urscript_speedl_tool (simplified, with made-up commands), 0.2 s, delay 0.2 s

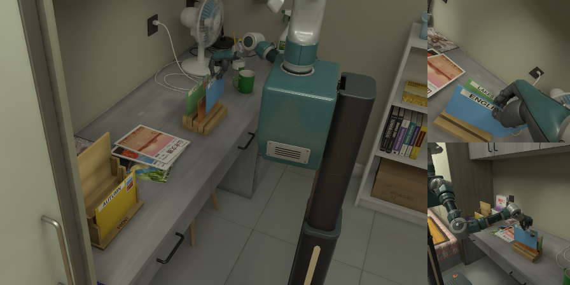R 56 825 1623, -17 98 7, -89 -18 41, 0, tips 15 38 124, 24 52 125, 7 53 125, -10 41 58, -21 40 52. Base. Camera 1808, 3 58 81, 100 -6 0

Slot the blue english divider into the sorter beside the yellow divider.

speedl(in_tool([0.125, 0.047, -0.174, -0.04, -0.02, -0.04]), a=5)
rq_move(255)
set_thumb([0.000, 0.000, 0.000])
set_index([0.000, 0.000, 0.000])
set_middle([0.000, 0.000, 0.000])
set_ring([0.000, 0.006, -0.001])
set_little([0.000, 0.000, 0.000])
set_base([0.000, 0.000, 0.00])
